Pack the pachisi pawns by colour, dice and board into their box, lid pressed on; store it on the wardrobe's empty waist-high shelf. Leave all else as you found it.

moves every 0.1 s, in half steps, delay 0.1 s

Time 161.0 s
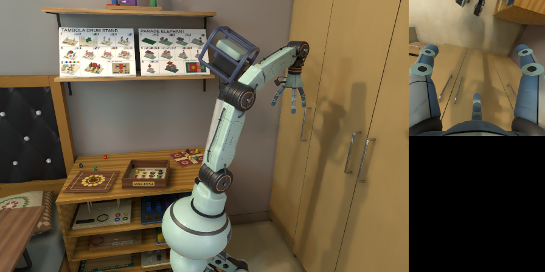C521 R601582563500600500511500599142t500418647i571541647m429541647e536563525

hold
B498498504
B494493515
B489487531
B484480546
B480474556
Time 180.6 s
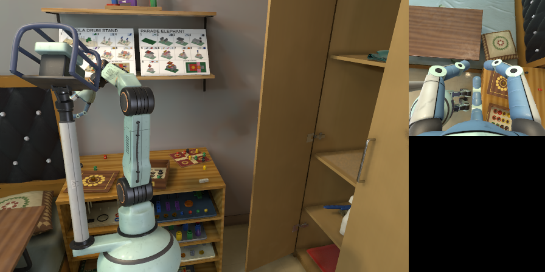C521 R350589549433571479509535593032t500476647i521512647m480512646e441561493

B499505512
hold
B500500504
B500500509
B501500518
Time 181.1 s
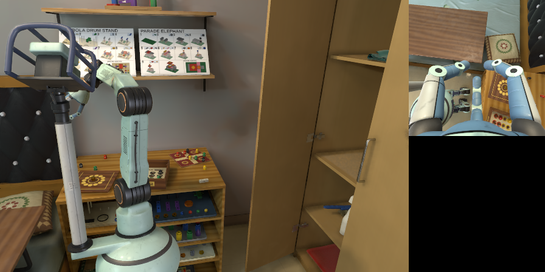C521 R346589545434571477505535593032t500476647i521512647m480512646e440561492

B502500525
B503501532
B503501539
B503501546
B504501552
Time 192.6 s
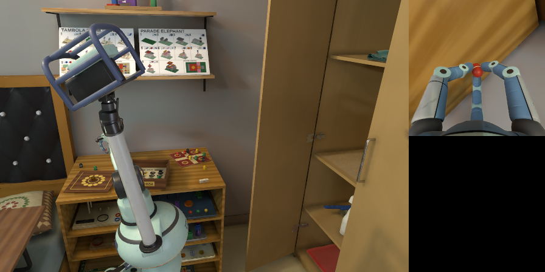C521 R342692677473595517456473585018t500484646i515508646m485508645e384613586

R561484430498464499500t500507497i490495496m509495496
R561486430498464499500i490494495
R560486431498466499500
R560488431497464498500
R560490431497464498500i491495496
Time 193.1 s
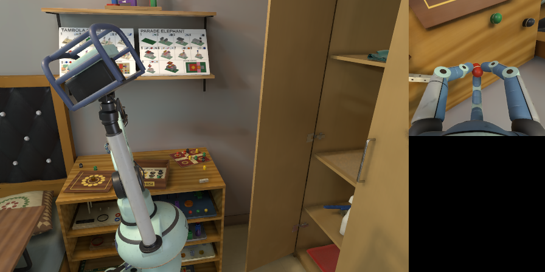C521 R358687658469595508431472567018t500484646i515508646m485508646e391593575

R560492431498464499500
R557494432498466499500t500506497m508496496
R557496432498466499500
R560496431499464497500
R558496433499464497500
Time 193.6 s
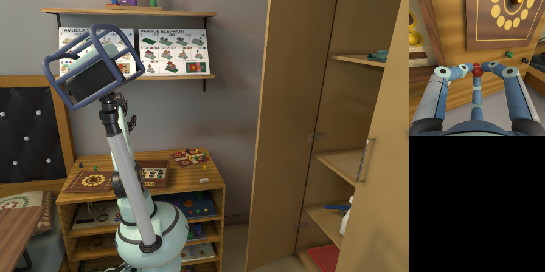C521 R373685639468595497413472541018t500484646i515508646m485508646e397582566

R558498433498466499500
R558500433497464498500
R558502430497464498500
R556504434498466499500
R556506434498464499500
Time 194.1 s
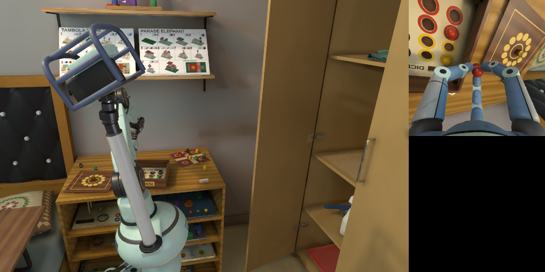C521 R391685618472595486404473507018t500484646i515508646m485508646e403574556

R551510440498466499500
R541520453498474499500
R529532467498482499500
R517546482i493496496m506497497
R507552493t500504498i494497497m505498498
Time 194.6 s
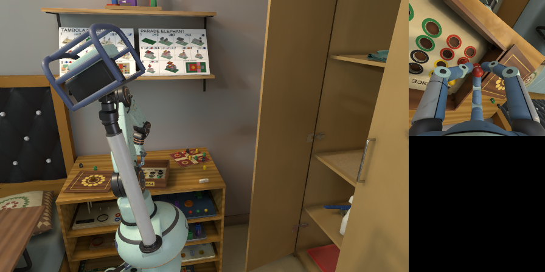C521 R402690605476595480405473485018t500484646i515508646m485508646e406573555

R502552497
R501542498m505497497
R500526500t500505498i493496497m506497497
hold
Rm507496497
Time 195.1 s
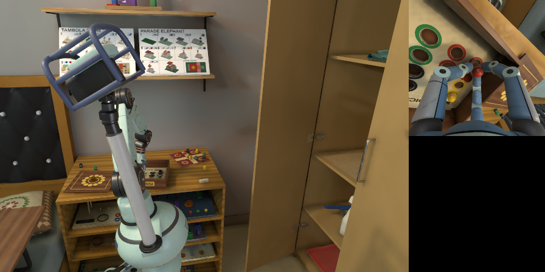C521 R402701605476595479405473485018t500483646i515509646m485508646e405577561

Rt500506497
R498500499
R495508497m507497497
R494514494i492496496
R496516495
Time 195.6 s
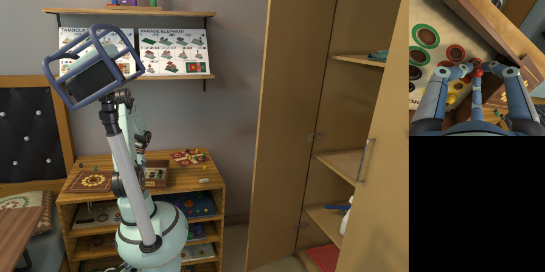C521 R401702604476595480405473485018t500484645i515509646m485509646e405577561

R498514499t500504498i494497497m505497497
R500510500t500501499i498499499m502499499
Rt500499500i501500500m499501500
R500502500t500496500i503501500m497502500
Rt500495501i504502500m496502500
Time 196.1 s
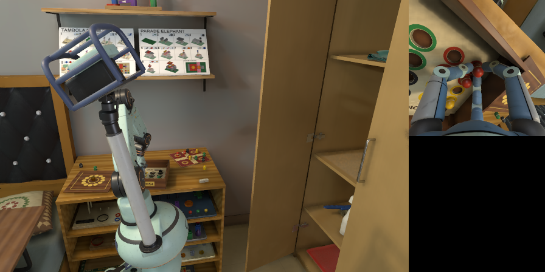C521 R401705604476595480405473485021t500484645i517510646m484510646e405578563

Rm497501500
Ri502501500
Rt500495501
R502498501t500494502
R502476501t500494502
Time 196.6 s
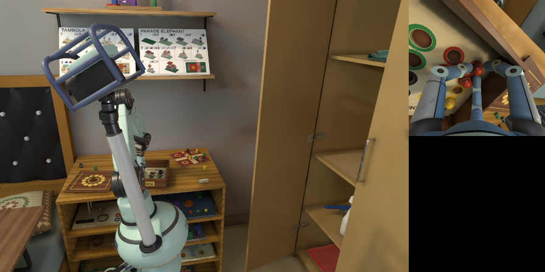C521 R401704604476595480405473485027t500481645i520511646m481511646e405578563

R499452502t500495502
R491432503t500499500
R481428511501502498500m499501500
R456444526503512495500i501501501m499501501
R430466540504524491500
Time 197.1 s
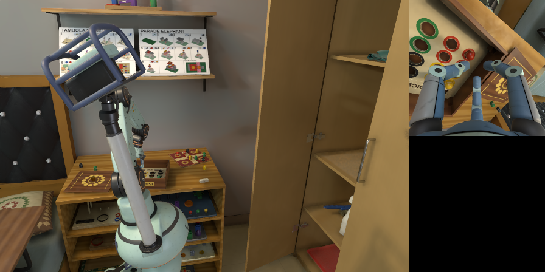C521 R398690606477596481404474486029t500477646i520511646m481511646e404573554

R412484550503528488500t500499501m499501501
R408494552504528491500
R408500552504528491500
R410504553505530489500
R406508555505530489500
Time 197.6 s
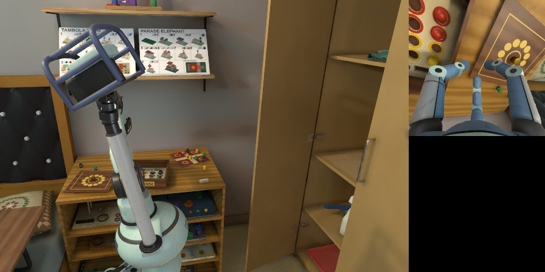C521 R375687619484598489402485511032t500476647i521512647m480512647e395576555

R407512554506528492500
R411516551506526492500
R408520552505528489500
R408522552505528489500
R410524553506526492500
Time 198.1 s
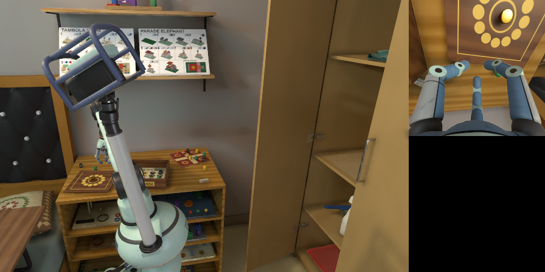C521 R351691634494600496407495535032t500476647i521512647m480512647e383587563

R415526549506526492500
R425530544504522493500
R450536529503514495500
R480536513501506498500
R495522504502502501500
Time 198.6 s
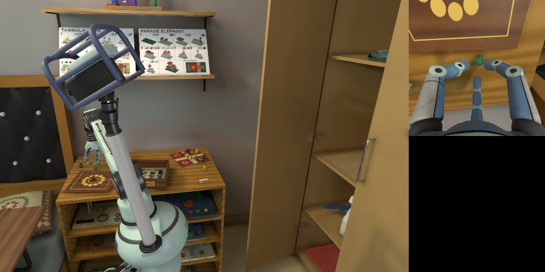C521 R332699645501600499414501552032t500476647i521512647m480512647e371606573

R500508500
hold
R500500500
R500502500
R499512497
R496522495
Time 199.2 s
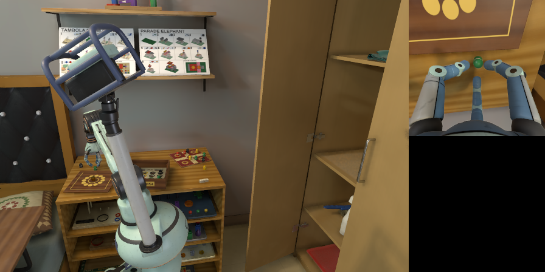C521 R332701645500600500415500552032t500476647i521512647m480512647e371607573

R496528495
R499526497t500506500i495497500m505497500
R500518500
R500510500t500506500i495497500
R500504500t500504498i495497498m504497498
